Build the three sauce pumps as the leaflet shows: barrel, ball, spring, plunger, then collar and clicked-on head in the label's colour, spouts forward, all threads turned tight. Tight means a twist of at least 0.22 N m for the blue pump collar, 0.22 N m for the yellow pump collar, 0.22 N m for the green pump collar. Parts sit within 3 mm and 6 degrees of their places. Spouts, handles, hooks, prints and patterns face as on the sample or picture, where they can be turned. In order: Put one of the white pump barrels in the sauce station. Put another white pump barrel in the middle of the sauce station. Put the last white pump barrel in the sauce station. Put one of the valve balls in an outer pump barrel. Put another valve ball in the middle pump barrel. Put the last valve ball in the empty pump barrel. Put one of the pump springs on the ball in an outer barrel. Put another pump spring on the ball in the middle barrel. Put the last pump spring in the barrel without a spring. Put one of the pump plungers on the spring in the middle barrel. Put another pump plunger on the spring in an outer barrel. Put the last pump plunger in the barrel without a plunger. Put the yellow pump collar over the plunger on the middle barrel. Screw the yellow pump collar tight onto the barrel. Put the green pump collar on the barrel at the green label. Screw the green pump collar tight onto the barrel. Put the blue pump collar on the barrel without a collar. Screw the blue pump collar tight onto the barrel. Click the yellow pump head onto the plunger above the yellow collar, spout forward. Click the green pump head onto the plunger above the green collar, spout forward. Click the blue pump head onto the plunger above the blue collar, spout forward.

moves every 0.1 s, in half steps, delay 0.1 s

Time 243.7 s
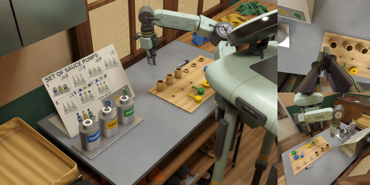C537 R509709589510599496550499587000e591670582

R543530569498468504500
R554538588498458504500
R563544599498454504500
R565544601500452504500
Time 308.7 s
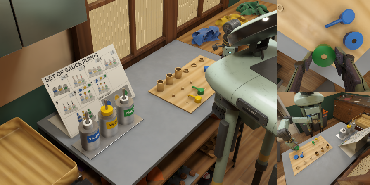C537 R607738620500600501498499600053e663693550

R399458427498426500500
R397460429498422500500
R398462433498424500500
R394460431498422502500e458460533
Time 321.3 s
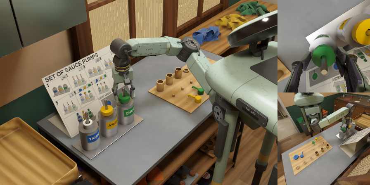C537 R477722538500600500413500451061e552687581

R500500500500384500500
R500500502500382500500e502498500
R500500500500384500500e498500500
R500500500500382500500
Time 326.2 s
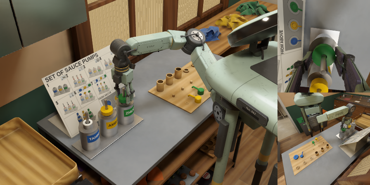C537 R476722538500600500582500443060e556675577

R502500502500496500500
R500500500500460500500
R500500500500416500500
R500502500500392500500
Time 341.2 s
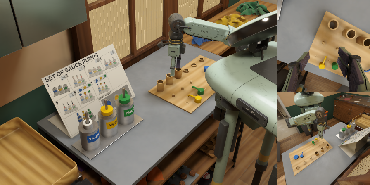C537 R542716586499600500528501596070e630685578

R595530583502496498500e569516463
R594532585502496498500e561506458
R591530582502496500500e550510465
R591530584502496500500e542522475
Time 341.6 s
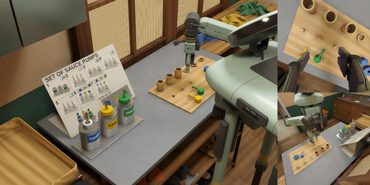C537 R562723604500600500524500597070e643687569

R592536586500496500500e534508472
R591538584500496498500e526502476
R591534584502496498500
R589536584502494500500
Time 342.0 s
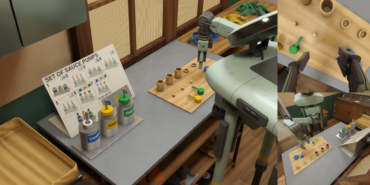C537 R581730621500600499521501598070e649690565

R588540586
R587540584502496498500
R579538578502496498500
R562534562
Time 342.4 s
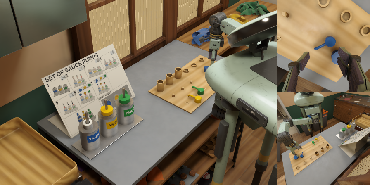C537 R600738639500600499518501598070e650697567

R543528543502498500500
R518514523
R505504508
hold
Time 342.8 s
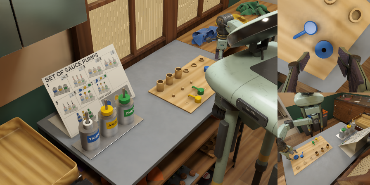C537 R608743647499600500517500599070e650699568

hold
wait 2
R498500500
hold
R498500502
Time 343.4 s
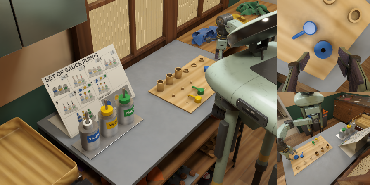C537 R608743647500600500517500599070e650699568

hold
hold
hold
R498520498
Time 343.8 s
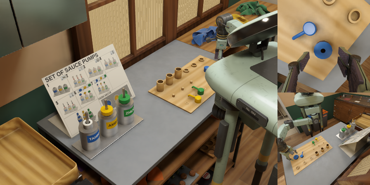C537 R608743647500600500517500599070e649699568

R498540498
R498548498
R498536498
R498520500
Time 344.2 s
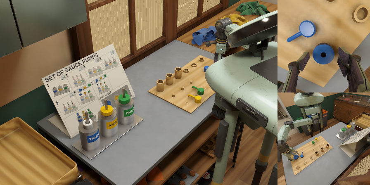C537 R607751647500600500517500599070e651703568

R500506500
R500500500
hold
R500500500500500498477
hold
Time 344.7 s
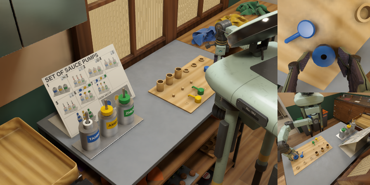C537 R607752647500600500517500599070e651703568

hold
hold
hold
hold
hold
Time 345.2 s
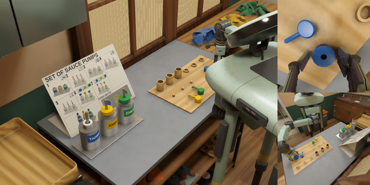C537 R607752647501600500517500599065e651703568

hold
hold
hold
R500500500500500500493
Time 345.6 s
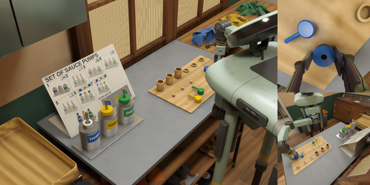C537 R607752647501600500517500599053e651703568

R500500500500500500504
hold
hold
hold
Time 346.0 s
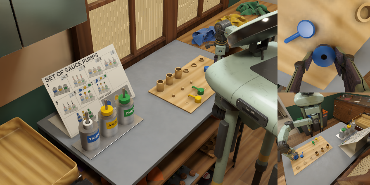C537 R607752647501600500517500599053e651703568

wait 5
R496478496
R487456487500498500500
R468438470500492500500
R447436452500486500500
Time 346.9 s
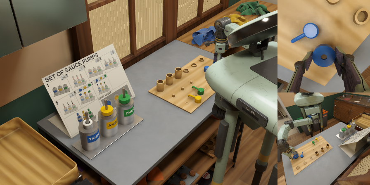C537 R604744643500600501515499599053e651699567

R430440437498478500500
R417442428498468502500
R411448420498456502500
R411456420498450500500
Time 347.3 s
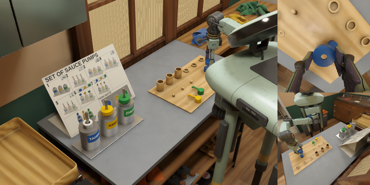C537 R588732629500600501493499600053e650693566

R409460416498444500500e480456501
R408462416498440500500e476454502
R408464414498440502500e471470512
R406468413498440502500
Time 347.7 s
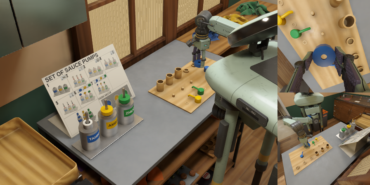C537 R569724611501600501453500588053e645685567

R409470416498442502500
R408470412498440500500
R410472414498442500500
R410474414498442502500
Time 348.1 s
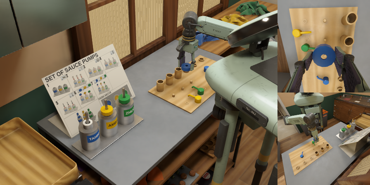C537 R550718593501600501421500561053e634682574

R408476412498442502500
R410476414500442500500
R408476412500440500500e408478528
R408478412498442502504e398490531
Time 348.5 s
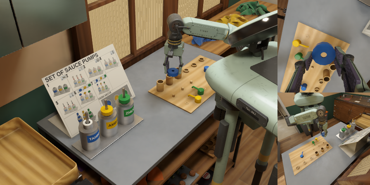C537 R531713575501600501403501522052e617678581

R408478410498442502500e388496528
R408480410498440502500
R410482412500442502500
R410482414500444502500
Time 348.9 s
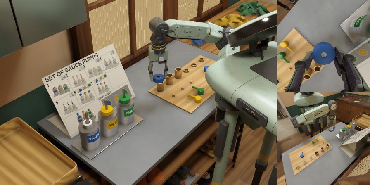C537 R512708556500600500402500480052e592677585

R408482414500442502500
R406482411500440500500
R406484413500442500500
R406486415500444502500
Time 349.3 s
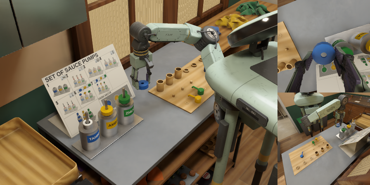C537 R492705538501600500419501441052e565674580

R404488415498442502500
R402488415498440502500e388498440
R401490419500440504500
R401490421500442504500
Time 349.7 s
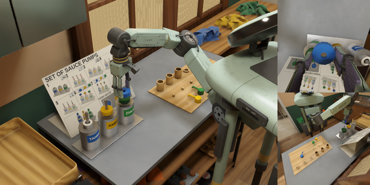C537 R472702520501600500451500413052e541674568

R397494423500442502500
R393498427500442502500
R398502433502446504500
R406506441502450504500
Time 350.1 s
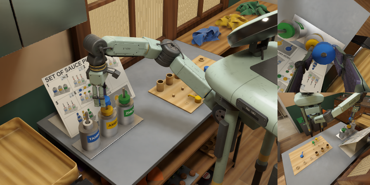C537 R451701504501600499491500400052e521676548

R429514459500462504500
R451518477500474502500
R476514494500488502500
hold
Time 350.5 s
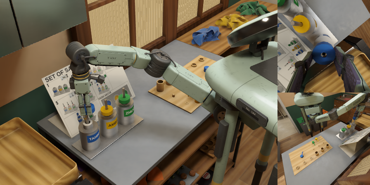C537 R440704497500600500512500401052e513679536

hold
hold
hold
hold
R494498500500500506500
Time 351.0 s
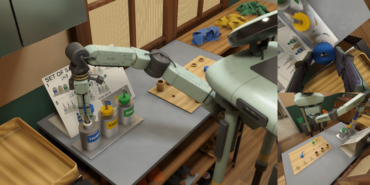C537 R440704497500600499512499401052e514679537

R490496497499500512500
R492496497
hold
R500500500498500500500
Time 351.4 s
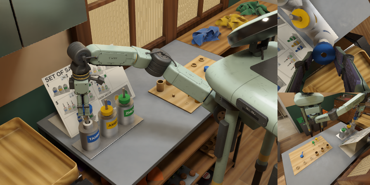C537 R439703497494600499512500401052e514678538

hold
hold
R500512500
R500526500
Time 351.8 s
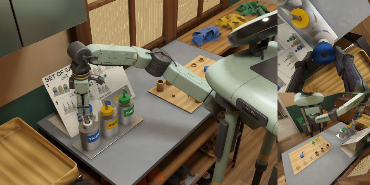C537 R439704497494600498512499401052e515679539

R500536500
R500540500
R500546500
R500548500
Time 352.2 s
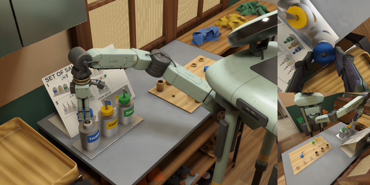C537 R439711497494600498512499401052e514683543

R500542500500500500500
R500528500
R500520500
R500516500
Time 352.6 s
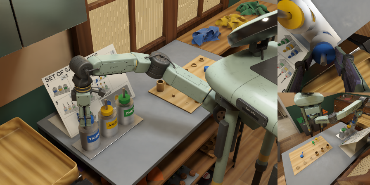C537 R439719497494600499512499401052e514686545

hold
R500504500
hold
hold
R500500500
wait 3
R500500500500500500511
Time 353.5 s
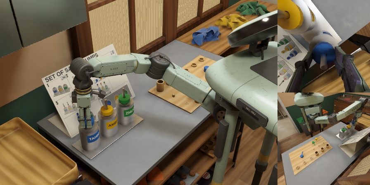C537 R439720497494600499512499401052e514687545

hold
hold
hold
hold
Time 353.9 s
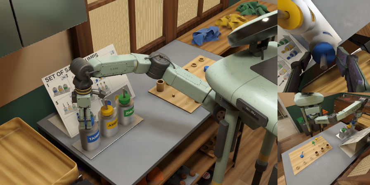C537 R439720497494600499512499401063e514687545

hold
R502500500500500498500
R506502500503500492500
R506502500503500488500
R504502500
hold
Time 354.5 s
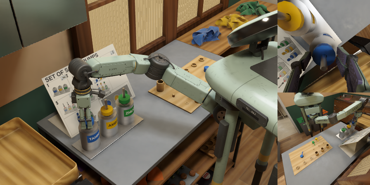C537 R440721497500600500512500401063e513687543

hold
hold
R500500500500500500486
hold
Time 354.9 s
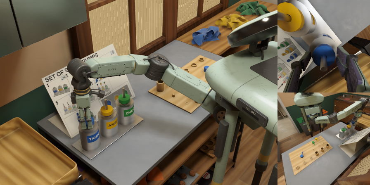C537 R440721497500600500512500401063e513687543

hold
hold
hold
hold
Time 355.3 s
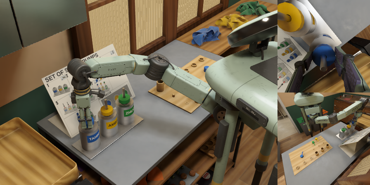C537 R440721497500600500512500401053e513687543

R500500500500518500500
R500500500500564500500
R500500500500604500500
R500500500500622500500
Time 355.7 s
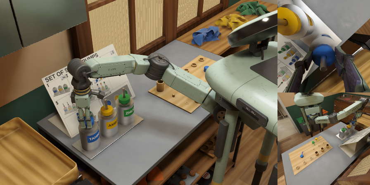C537 R440721497500600500482500402053e514685543

R500500500500622500500
R500500500500622500500
R500500500500626500500
R500500500500624500500
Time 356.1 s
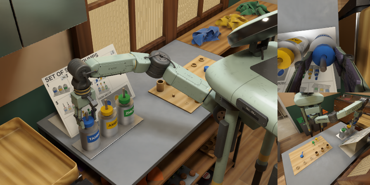C537 R440721497500600500412500452053e515682543

R500500500500624500500
R500500500500626500500
R500500500500626500500
R500500500500624500500
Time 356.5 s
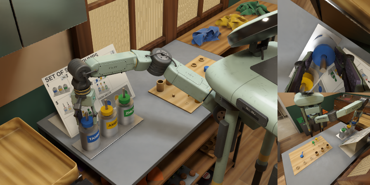C537 R440721497500600500408500539053e516679542

R500500500500624500500e502494498
R500500500500624500500
R500500500500624500500
R500500500500622500500e498504500
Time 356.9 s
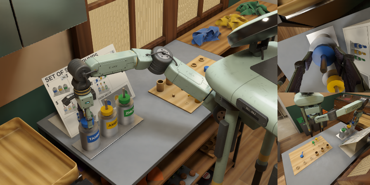C537 R440721497500600500473500596053e517677541

R500500500500622500500
R500500500500626500500e498504502
R500500500500624500500e498504502
R500500500500622500500
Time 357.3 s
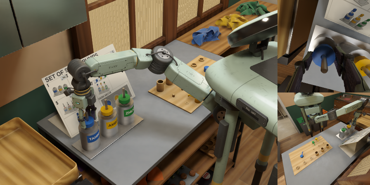C537 R440721497500600500558500582053e516678542

R500500500500626500500e500500500
R500500500500624500500e500502502
R500500500500626500500
R500500500500624500500
